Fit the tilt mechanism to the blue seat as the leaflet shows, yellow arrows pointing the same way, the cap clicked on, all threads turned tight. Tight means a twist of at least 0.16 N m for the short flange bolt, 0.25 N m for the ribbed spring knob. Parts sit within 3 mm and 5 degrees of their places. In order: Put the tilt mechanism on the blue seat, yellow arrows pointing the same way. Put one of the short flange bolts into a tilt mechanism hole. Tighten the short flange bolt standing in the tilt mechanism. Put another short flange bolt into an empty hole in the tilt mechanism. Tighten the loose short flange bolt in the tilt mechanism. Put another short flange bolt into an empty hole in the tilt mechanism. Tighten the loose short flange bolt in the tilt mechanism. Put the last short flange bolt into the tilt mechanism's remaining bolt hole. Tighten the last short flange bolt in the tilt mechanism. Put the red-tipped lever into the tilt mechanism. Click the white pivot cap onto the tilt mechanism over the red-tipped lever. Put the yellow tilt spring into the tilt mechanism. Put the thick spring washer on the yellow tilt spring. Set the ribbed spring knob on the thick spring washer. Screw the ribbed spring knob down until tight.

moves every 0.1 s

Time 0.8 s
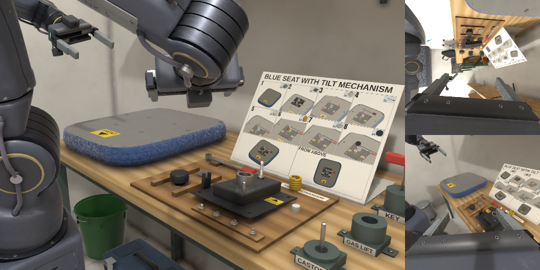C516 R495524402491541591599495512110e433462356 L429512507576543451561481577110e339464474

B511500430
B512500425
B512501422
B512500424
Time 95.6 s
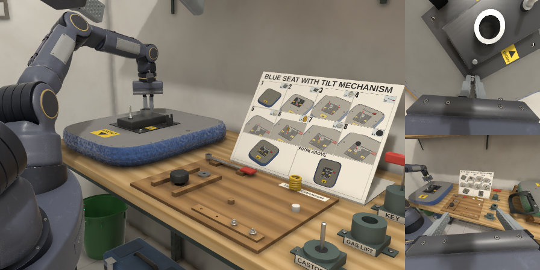C516 R485494348543541581589495455110e397464347 L447578596500600499402500482008e400500537

hold
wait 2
L500499499500500500500
hold
hold
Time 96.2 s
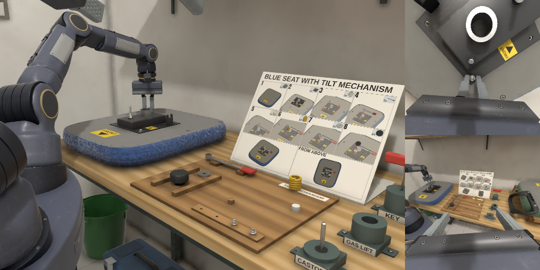C516 R485494349543541581589495455110e397464347 L447578596500600500400500492014e400500537

hold
L499499499500477500500
L499499499500453500500
L500499499500445500500
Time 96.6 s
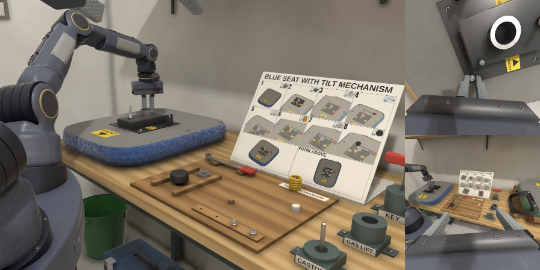C516 R485494348543541581589495455110e397464347 L447578596500600500414500450014e401499536

L500499499500444500500
L500499500500445500500e504497498
L499499499500444500500
L499499499500444500500
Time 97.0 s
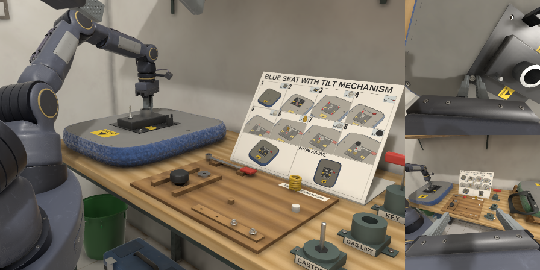C516 R485494349543541581589495455110e397464347 L447578596500600500469500405014e404497535

L500499499500444500500
L500499500500444500500
L500499499500444500500
L499499499500444500500
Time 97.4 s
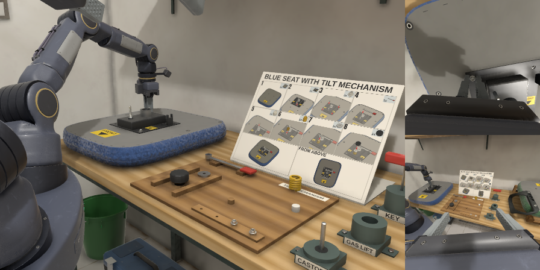C516 R485494348543541581589495455110e397464347 L447578596500600500559500419014e408495533

L499499499500445500500
L500499499500445500500
L500499499500444500500e505499498
L499499500500444500500
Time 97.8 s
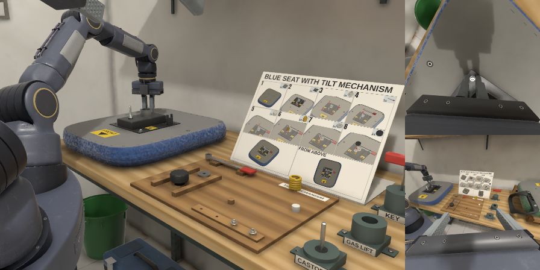C516 R485494348543541581589495455110e397464347 L447578596500600500598500479014e411494532

L499499500500444500500
L500499499500444500500
L500499499500444500500
L499499499500444500500
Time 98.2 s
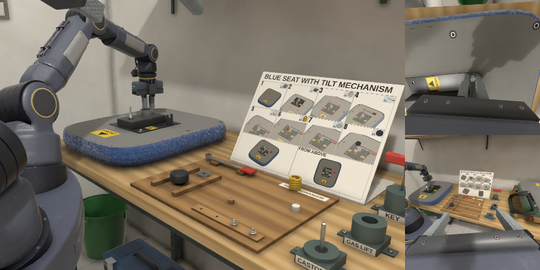C516 R485494348543541581589495455110e397464347 L447578596500600500574500567014e414494530

L499499499500445500500
L499499499501444500500
L500499500501444500486
L500499499500444500500
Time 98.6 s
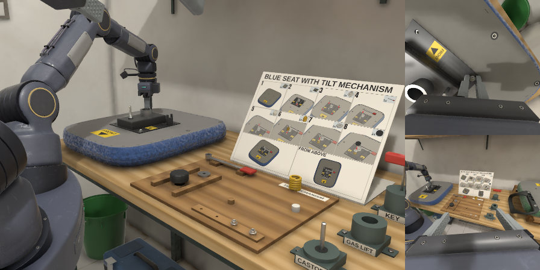C516 R485494348543541581589495455110e397464347 L447578596500600500499500600014e418493528

L499499499500449500500e505500498
L499499499500468500500
L499499499500492500500
L499499499500521500500
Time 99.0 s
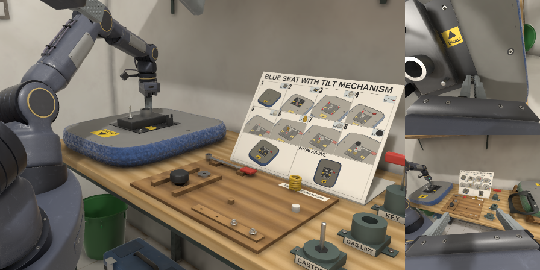C516 R485494348543541581589495455110e397464347 L447578596500600500467500595008e420493528

L499499499500545500500
L499499499500554500500
L499499499500556500500
L499499499500555500500
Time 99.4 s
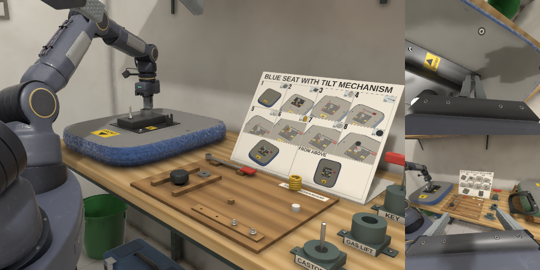C516 R485494349543541581589495455110e397464347 L447578596500600500545500589007e417493529

L499499499500555500500
L499499499500556500500
L499499499500556500500
L499499499500555500500
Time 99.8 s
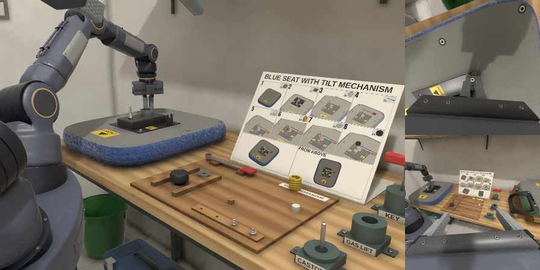C516 R485494349543541581589495455110e397464347 L447578596500600500593500537007e413493530

L499499499500556500500e489503505
L499499499500557500500
L499499499500555500500
L499499499500555500500
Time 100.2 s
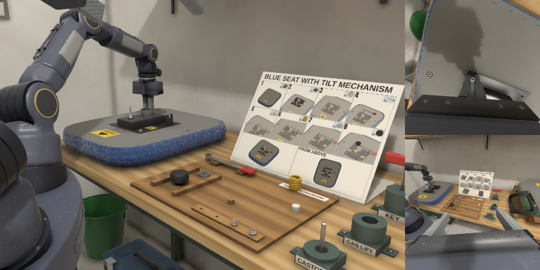C516 R485494349543541581589495455110e397464347 L447578596500600500590500456007e409495532

L499499499500556500500
L499499499500556500500
L498499499500557500500
L498499499500557500500
